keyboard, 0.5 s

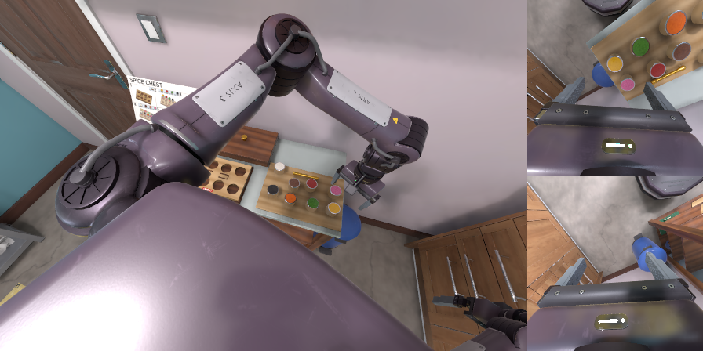R 546 622 -84, 0 100 0, -77 0 64, 110. L 287 548 262, 0 100 0, -60 0 80, 110. Base. Head 40 58. Camera 725, 0 85 52, 100 0 0

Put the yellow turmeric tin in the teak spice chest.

L> f55 x40
